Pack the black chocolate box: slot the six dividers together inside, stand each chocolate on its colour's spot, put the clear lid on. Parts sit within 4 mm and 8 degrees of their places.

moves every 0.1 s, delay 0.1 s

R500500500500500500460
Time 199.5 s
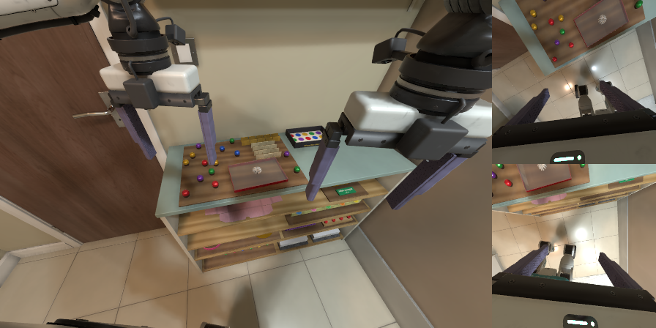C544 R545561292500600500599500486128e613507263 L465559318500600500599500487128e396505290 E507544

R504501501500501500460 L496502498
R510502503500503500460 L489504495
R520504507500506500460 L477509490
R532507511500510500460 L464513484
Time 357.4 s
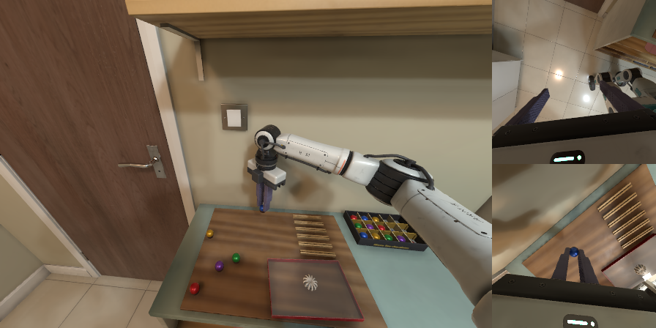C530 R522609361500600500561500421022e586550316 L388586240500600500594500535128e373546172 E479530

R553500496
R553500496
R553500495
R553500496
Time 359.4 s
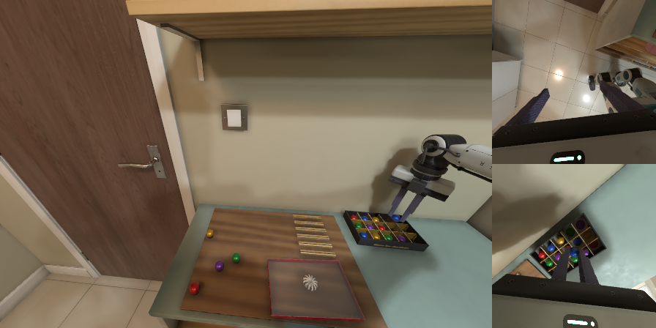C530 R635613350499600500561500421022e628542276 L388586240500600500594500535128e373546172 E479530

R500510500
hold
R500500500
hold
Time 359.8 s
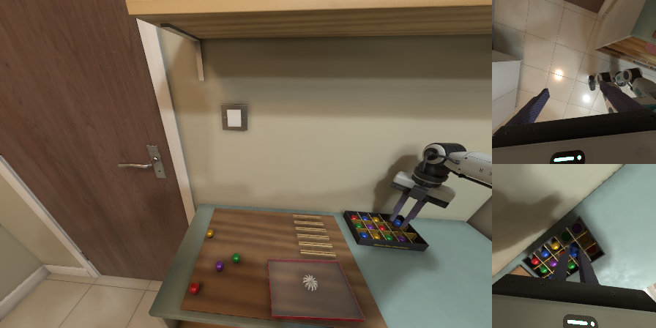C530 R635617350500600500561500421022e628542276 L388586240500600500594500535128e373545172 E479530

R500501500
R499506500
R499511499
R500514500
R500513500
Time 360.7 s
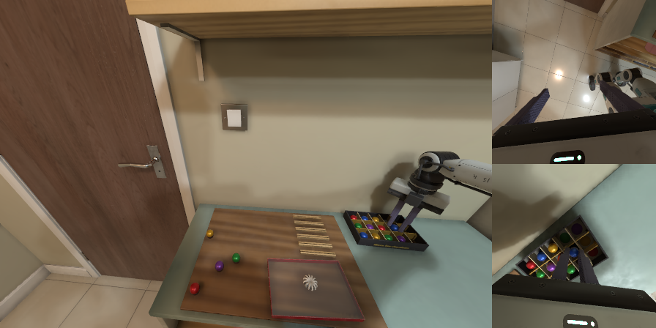C530 R635623350500600500561500421022e628543276 L388586240500600500594500535128e373545172 E479530

R500500500500501500508
hold
R500500500500500500500
hold
hold
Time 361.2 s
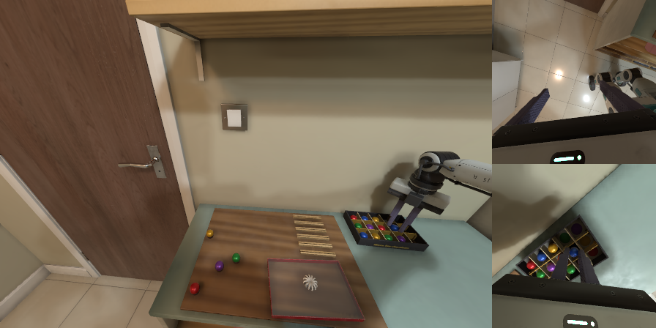C530 R635623350500600500561500421030e628543276 L388586240500600500594500535128e373545172 E479530

hold
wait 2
R500492500
R498483500
R487475498500499500500
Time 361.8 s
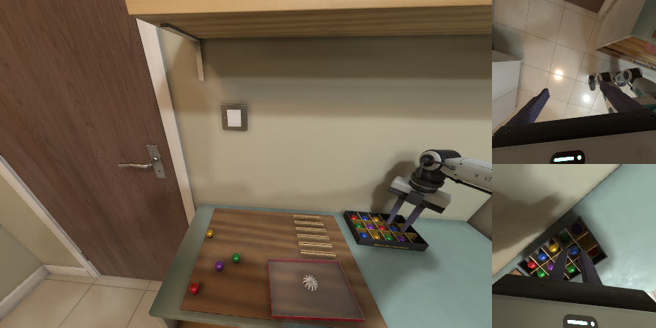C530 R635620350500600500561500421030e628542276 L388586240500600500594500535128e373545172 E479530

R474472496501499499500
R462481493501498498500
R453493491501497498500
R449500491501497498500
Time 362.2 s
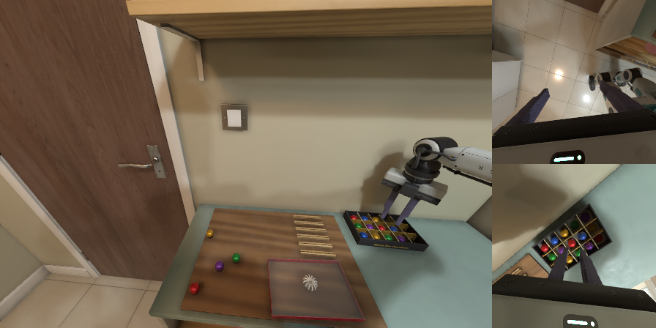C530 R619612347503600502563499423030e630540272 L388586240500600500594500535128e373545172 E479530

R448501491502498499500
R448500491502497499500
R448500490501497499500
R448501491501497499500
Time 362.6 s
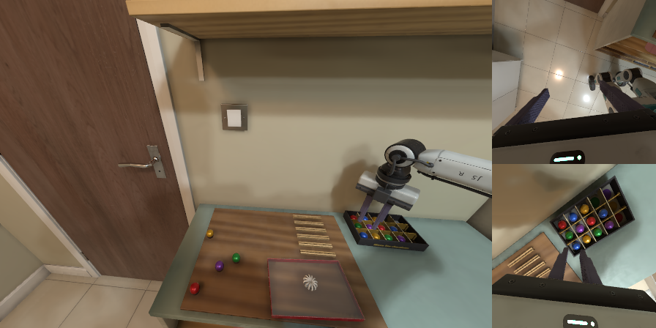C530 R596612343506600505566500425030e629541275 L388586240500600500594500535128e373545172 E479530

R448501491501497499500
R449500491501497499500e489508523
R449500491502498499500e486507526
R448500491502498499500e482509528
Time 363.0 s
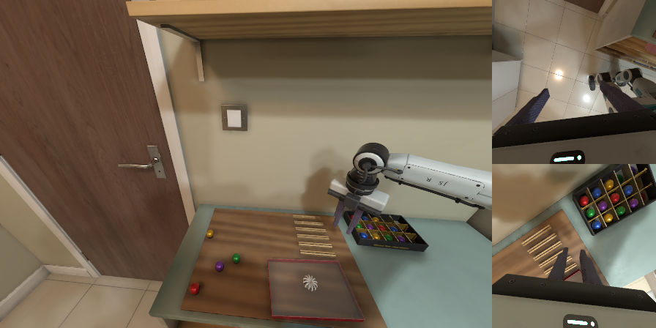C530 R573612340508599508569500428030e624545284 L388586240500600500594500535128e373546172 E479530

R448500491501497499500e477509532
R448500491501497498500
R448499491502497498500
R448500491502497499500
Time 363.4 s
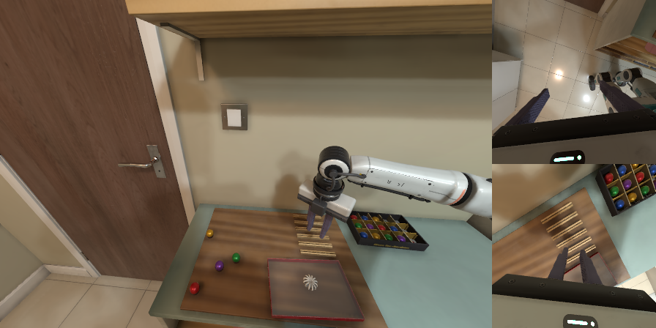C530 R550611336511599511572499431030e612549299 L388585240500600500594500535128e373545172 E479530

R449500491502497499500
R449500491501497499500
R448500492501497499500
R448500491502497499500e452499524
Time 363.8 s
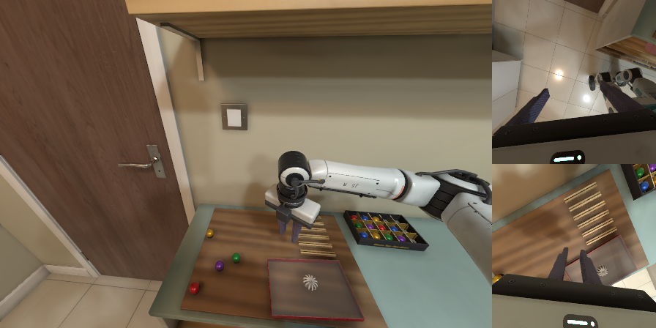C530 R527611332513598513575499434030e593553313 L388585240500600500594500535128e373545172 E479530

R448500491502497499500e451491521
R448500491502498499500e448485518
R449501491502498499500e447489513
R453506492502497499500e451499507
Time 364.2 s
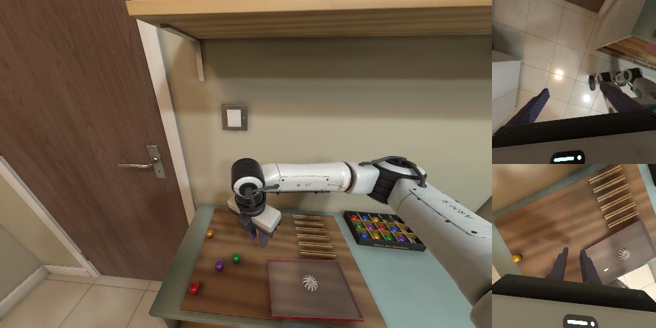C530 R504612328515597517578499437030e569549321 L388586240500600500594500535128e373545172 E479530

R459512493502497500500e458504503
R475516495e474508500
R491516499
R500510500
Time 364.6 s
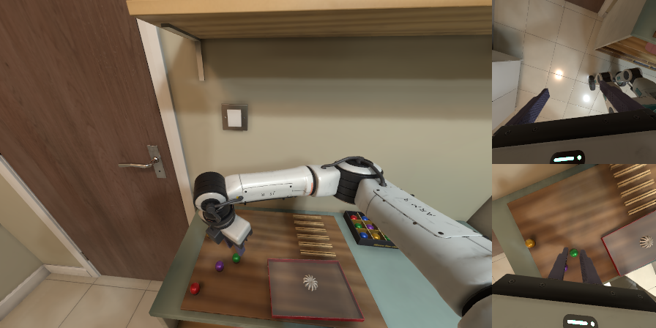C530 R493618327515597519579500439030e557552322 L388586240500600500594500535128e373546172 E479530

R501504500
R500500500500500500500
hold
R500501500
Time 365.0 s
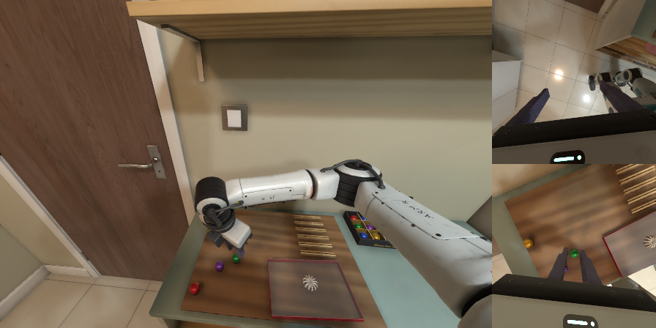C530 R493619327515597519579500439030e557552322 L388586240500600500594500535128e373546172 E479530

R501505500
R502510499
R501512499
R501512500
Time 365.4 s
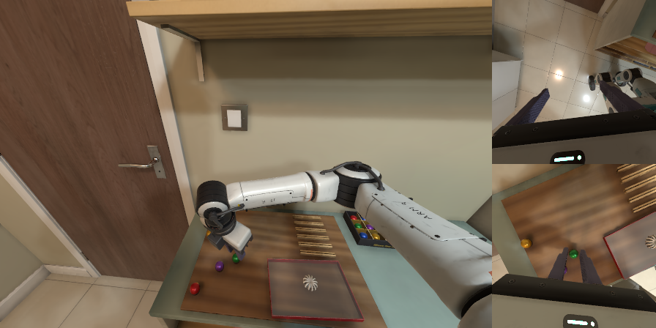C530 R493623326515597519579500439030e558554321 L388586240500600500594500535128e373546172 E479530

R500508500
hold
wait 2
R500500500500500500497
hold
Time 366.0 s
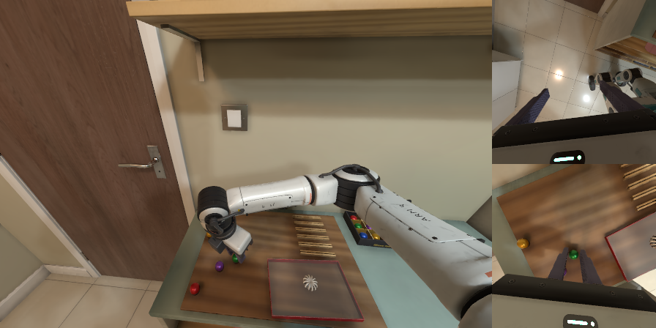C530 R493625326515597519579500439030e558555321 L388586240500600500594500535128e373546172 E479530

hold
R500500500500500500497
hold
R500499500500499500497
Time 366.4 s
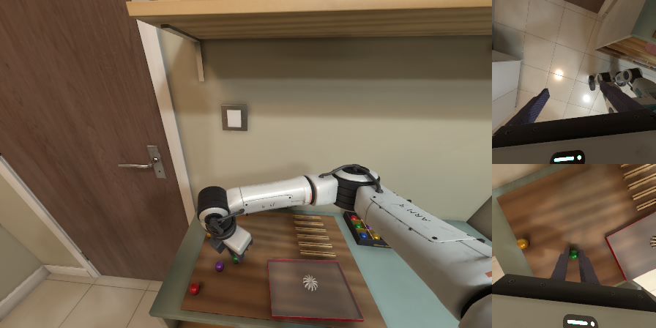C530 R493625326515597519579500439023e558555321 L388586240500600500594500535128e373546172 E479530

hold
R500500500500500500500
R500496500
R500489500
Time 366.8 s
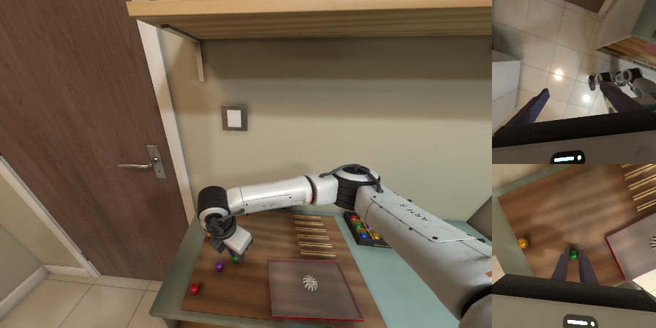C530 R493624326515597519579500439022e558554321 L388586240500600500594500535128e373546172 E479530

R502477501
R506464502e506474503
R518465504e517470502
R535478508e535479499
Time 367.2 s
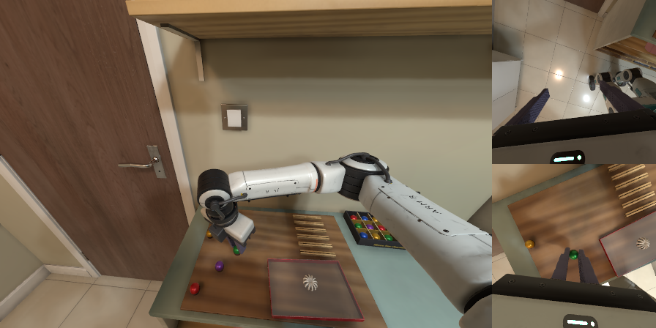C530 R497611327515597520580500439022e562545322 L388586240500600500594500535128e373545172 E479530

R546491511e547493494
R550498513e550499490
R550500513
R550501512
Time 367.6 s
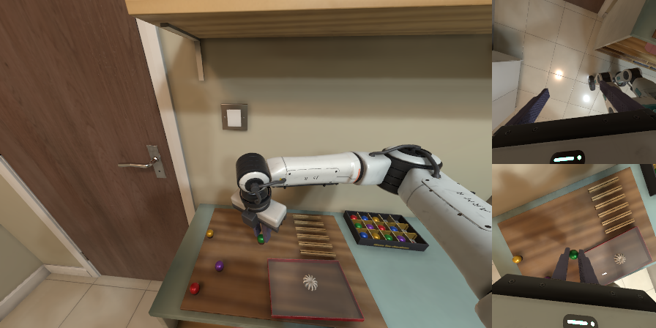C530 R518609332514597519580500439022e584543318 L388586240500600500594500535128e373546172 E479530

R551500512
R550500513
R550500513
R550500513
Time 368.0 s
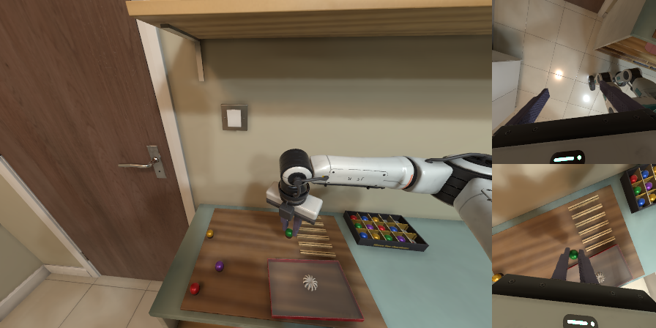C530 R541609338514597519580500439022e604543307 L388586240500600500594500535128e373546172 E479530

R550500512
R550500512
R550500513
R551500513
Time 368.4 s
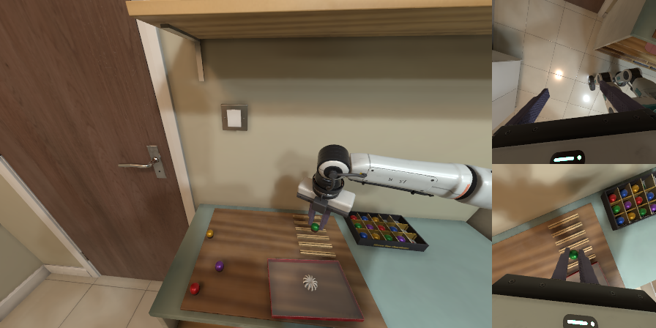C530 R563609343514597519580500439022e618543293 L388586240500600500594500535128e373546172 E479530

R551500513
R550500512
R550500512
R550500513
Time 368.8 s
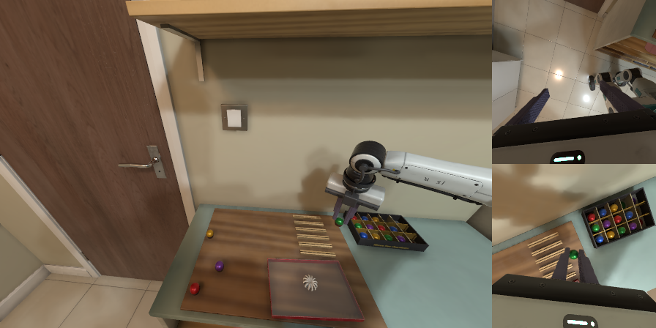C530 R585609348514597519580500439022e626542280 L388586240500600500594500535128e373546172 E479530

R550499513
R550499513
R550500512
R550500512
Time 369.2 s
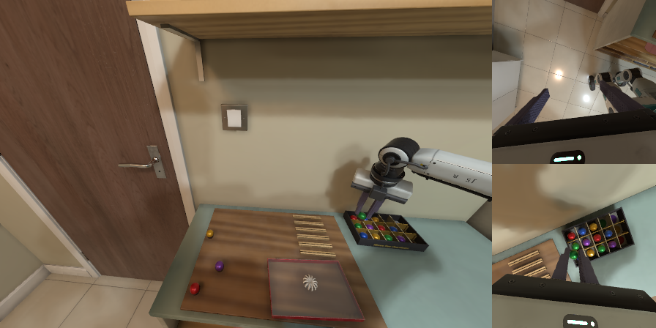C530 R608609354514597519580500439022e630541273 L388586240500600500594500535128e373546172 E479530

R550500513
R550500513
R547504512
R541512510
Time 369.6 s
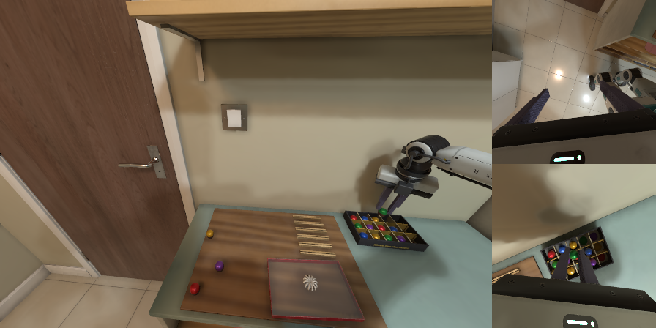C530 R630609359514597519579500439022e630541272 L388586240500600500594500535128e373546172 E479530

R529517507
R512518504
R502514501
hold
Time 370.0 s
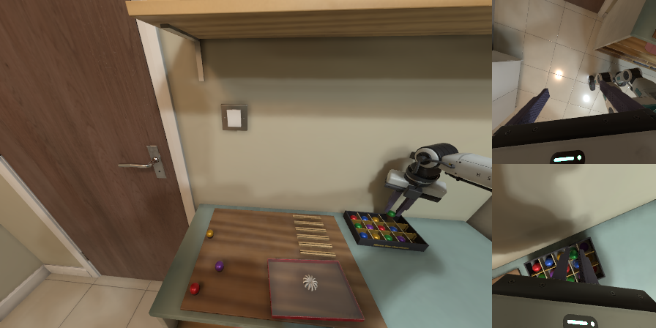C530 R637617361515597519580500439022e629542273 L388586240500600500594500535128e373546172 E479530

R500501500
hold
hold
R499505501
R499511501
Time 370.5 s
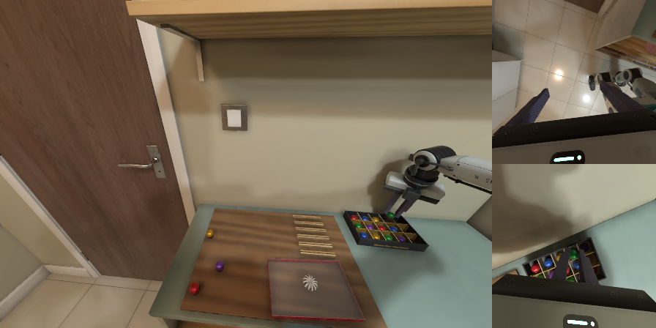C530 R637618361515597519579500439022e629542274 L388586240500600500594500535128e373546172 E479530

R500514500
R500513500
R500507500
hold
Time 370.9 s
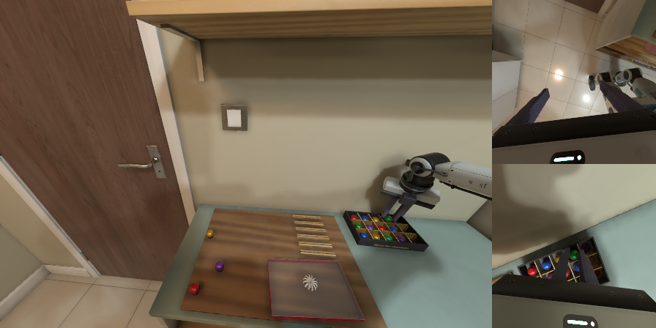C530 R637623361515597519579500439022e629542274 L388586240500600500594500535128e373546172 E479530

hold
R500500500500500500508
hold
hold
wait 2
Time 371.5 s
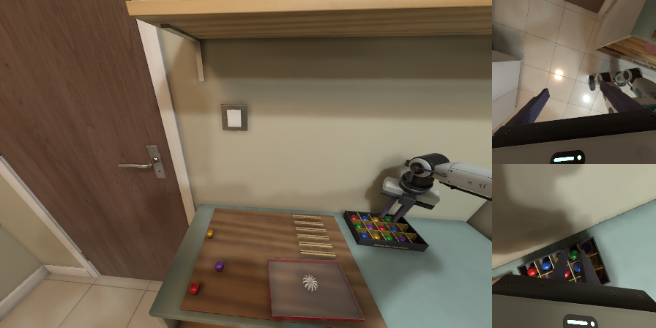C530 R637623361515597519579500439030e629542274 L388586240500600500594500535128e373546172 E479530

hold
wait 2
R500492500
R498483499
R487476496500501500500
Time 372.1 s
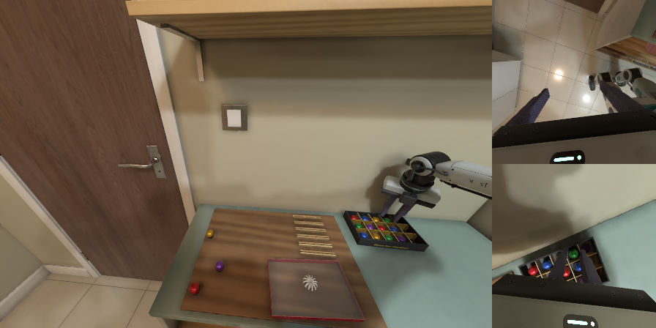C530 R637619361515597519579500439030e629542274 L388586240500600500594500535128e373546172 E479530

R474474492499501501500
R462482487498502501500
R454494484498502501500
R450500483498502501500
